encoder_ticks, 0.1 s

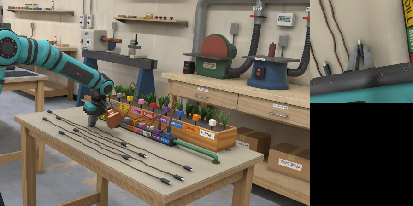R joints -2 14 100 23 63 94, 786 104 15, 8 35 -93, 98 -21 0, 13. Camera -398 -1068 505, 81 55 -22, 57 -82 6
2025,2205,3185,2310,2761,3120,13

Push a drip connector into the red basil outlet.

2020,2196,3160,2286,2788,3133,0
